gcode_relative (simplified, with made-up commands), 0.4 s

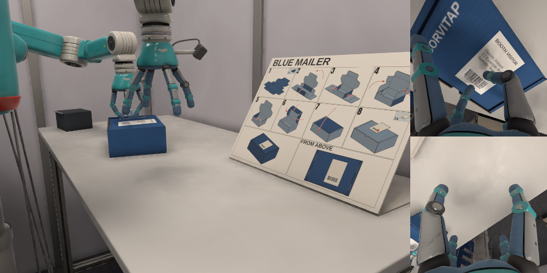R 363 -340 167, 1 1 -100, -100 0 -1, 126, tips 0 -72 123, 73 0 123, 0 73 123, -73 0 123. L 422 11 103, 2 -1 -100, 95 -31 2, 26, tips 0 19 122, 96 0 109, 0 -20 122, -96 0 109. Base. Camera 74 -947 244, 54 82 -21, 83 -55 -2

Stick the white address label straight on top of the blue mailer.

T1 G91 G1 X0.0 Y0.0 Z0.0 A0.0 B0.0 C0.0 S125.6
T2 G91 G1 X6.4 Y61.0 Z41.1 A-0.6 B1.3 C5.0 S51.2
T2 M100 (thumb) 0.0 13.6 0.2
T2 M100 (middle) 0.0 -14.5 0.1
